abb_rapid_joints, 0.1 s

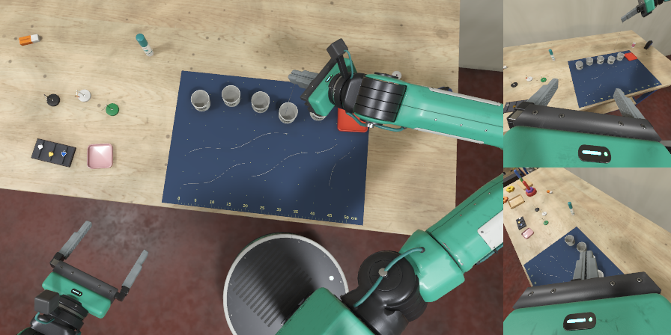R joints 45 104 -29 131 -98 53 36, 499 -442 313, 76 7 -65, 9 -100 0, 1. L joints 59 32 -27 124 -97 80 -5, 516 58 349, 31 -82 -49, -95 -27 -14, 110. Torso joints 633. Camera 355 -161 1005, 11 -10 -99, -72 -69 -1
T_ROB_R: MoveAbsJ [45.4,104.1,-29.5,130.9,-98.4,53.0,35.8], vmax, fine, tool0;
T_ROB_R: g_MoveTo 1.2;
T_ROB_L: MoveAbsJ [58.6,31.7,-27.2,123.8,-97.5,80.1,-5.3], vmax, fine, tool0;
T_ROB_L: g_MoveTo 110.0;
Set_torso [632.5];

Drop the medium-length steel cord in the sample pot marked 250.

T_ROB_R: MoveAbsJ [45.5,105.5,-31.3,130.5,-100.2,50.4,37.3], vmax, fine, tool0;
T_ROB_R: g_MoveTo 5.0;
